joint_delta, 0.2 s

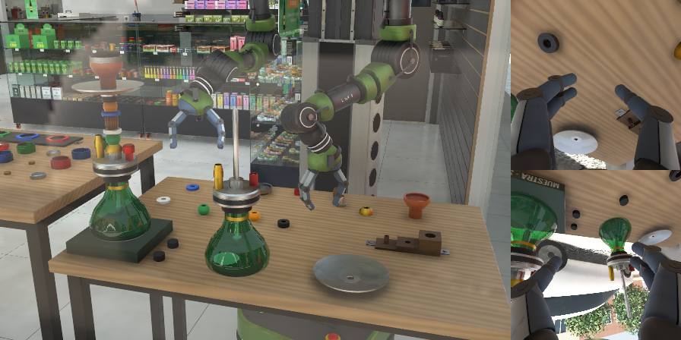R joints -14 -22 112 -32 -44 -87, 469 -123 931, 49 41 -77, -64 77 0, 101, tips 0 -60 145, 12 58 146, -12 58 147. L joints -22 -10 86 -13 -112 -17, 306 156 777, 4 1 -100, -77 63 -2, 55, tips 0 37 145, 12 -35 147, -12 -35 147. Torso joints 757. Base. Camera 1451 727 1277, -79 -54 -31, -56 83 0

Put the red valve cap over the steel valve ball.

R500500500500500500499t500500500i500500500m500500500 L429481490675509804499t500500501i500500500m500500500 B500500500
